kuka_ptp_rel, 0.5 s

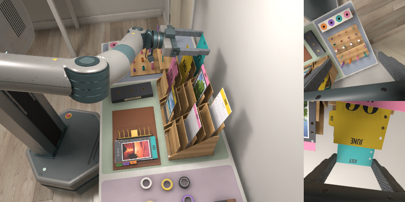R joints 87 -1 -112 87 2 -69 109, 783 183 291, 93 29 -21, -29 96 0, 94. L joints 117 68 -96 111 -74 103 -135, 503 420 420, 0 0 -100, 0 100 0, 128. Torso joints 776. Camera 745 -536 909, -14 55 -82, 98 18 -5

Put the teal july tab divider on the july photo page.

R: PTP_REL {A1 5.77, A2 0.67, A3 3.54, A4 1.15, A5 6.61, A6 1.10, A7 -4.18}
R: GRIP(91.4)
L: PTP_REL {A1 -0.71, A2 0.12, A3 0.72, A4 0.14, A5 -0.22, A6 0.13, A7 0.09}
SET_torso({t1 1.5})
